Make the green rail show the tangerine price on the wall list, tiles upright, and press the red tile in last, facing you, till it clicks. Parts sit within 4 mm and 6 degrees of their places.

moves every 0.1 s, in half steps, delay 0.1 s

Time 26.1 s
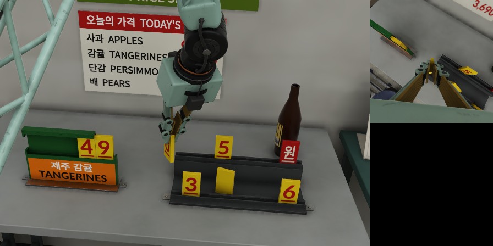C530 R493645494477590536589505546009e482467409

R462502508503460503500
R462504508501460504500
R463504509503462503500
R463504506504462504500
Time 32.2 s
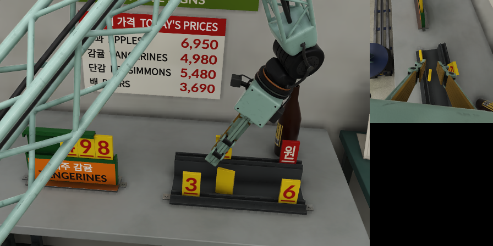C530 R526656492457588517536500593040e513493418

R521536493
R522548491
R515546493
R508542497
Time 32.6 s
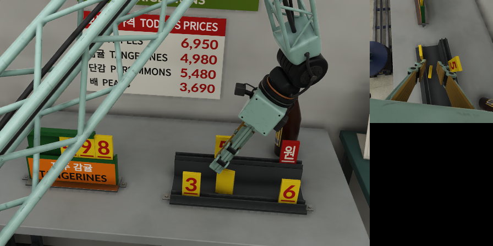C530 R530664491456588517536500593040e519499419

R504534499500500497500
R500518500
R500506500
hold
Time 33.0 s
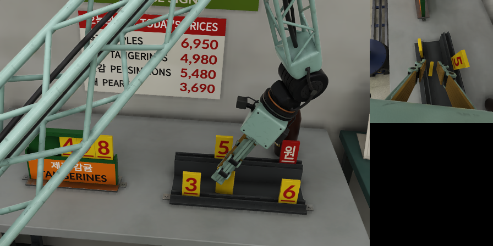C530 R531670491457589517536500593040e520502421

hold
R500498500500502500460
hold
R500500500500500500500
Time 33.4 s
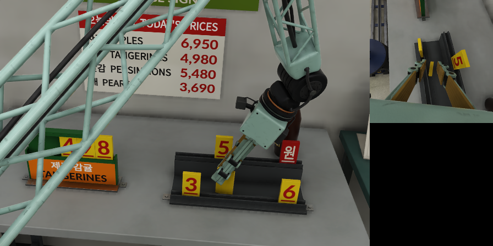C530 R531670490457589517537500593034e520502421

hold
hold
hold
R500496500
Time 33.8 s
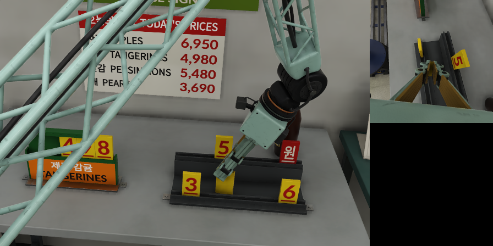C530 R531670491457589517537500593009e520502421

R500476500
R500450500
R497424500500506500500
R494412500500514500500
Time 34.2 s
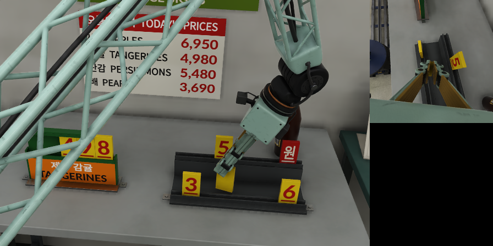C530 R531663491458589518537499593009e517495417

R484420502500524500500
R476440505499530501500
R473464505499534501500
R475478503501536501500
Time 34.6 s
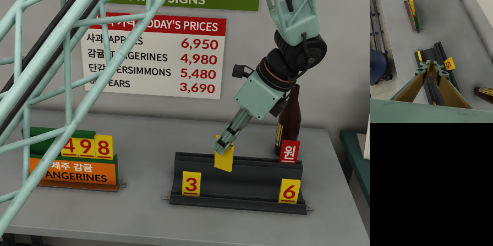C530 R526647491463589526558500582009e508482410

R475486503501538501500
R475488503499540501500
R475492503499538501500
R472496503500538500500
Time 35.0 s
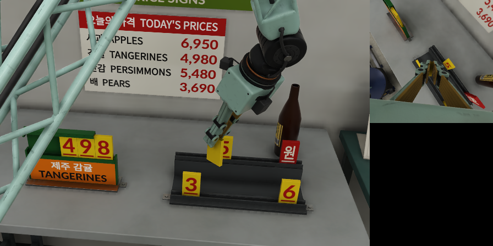C530 R521644492472589536579500561009e501474406

R470498505497538500500
R470498502496538501500
R470500502496538501500
R472500503496538501500
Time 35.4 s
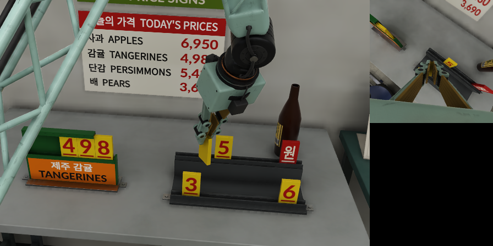C530 R515644493482589541592501539009e493469405

R470500505496538501500
R470500505494538500500
R469500503494538500500
R470500502496538499500
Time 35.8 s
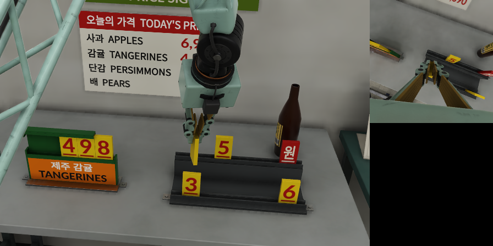C530 R509644494493591542599503510009e483465406

R472502503496538499500
R472502503497538500500
R469502503497538500500
R470500505497538497500
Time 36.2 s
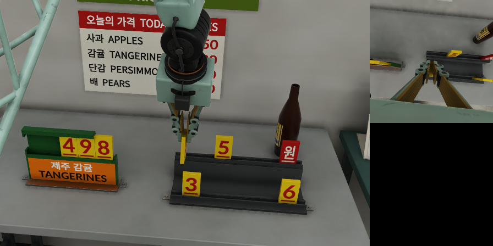C530 R503644494505592540598503481009e473463409

R470502502497538497500
R472502503497538497500
R470504502497538497500
R469502501499538496500
